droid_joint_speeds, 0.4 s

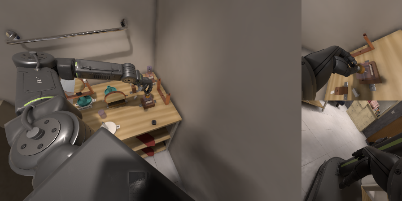R joints -35 42 -33 96 -125 68 36, -7 -240 552, -3 13 -99, -93 35 7, 81, tips 13 -10 103, 18 89 104, 3 90 105, -11 90 102, -24 88 86. L joints 93 80 -113 119 56 -41 41, 471 320 885, 0 0 -100, -98 22 0, 8, tips 13 -29 105, 20 -49 106, 5 -49 105, -8 -36 48, -18 -35 44. Torso joints 700. Base. Head 35 51. Camera 112 43 1364, 51 36 -78, 57 -82 0

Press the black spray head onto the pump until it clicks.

[0.00, 0.00, 0.00, 0.00, 0.00, 0.00, 0.00, 0.00, 0.000, 0.000, 0.000, 0.000, 0.000, 0.000, 0.000, 0.000, 0.000, 0.000, 0.000, 0.000, 0.000, 0.000, 0.000, -0.04, -0.02, -0.01, -0.02, -0.05, 0.03, 0.04, 1.00, 0.006, -0.045, -0.025, -0.004, 0.022, -0.010, -0.002, 0.021, -0.011, 0.000, 0.000, -0.001, -0.002, -0.002, -0.004, 0.000, 0.000, 0.000, 0.000, 0.00, 0.00]
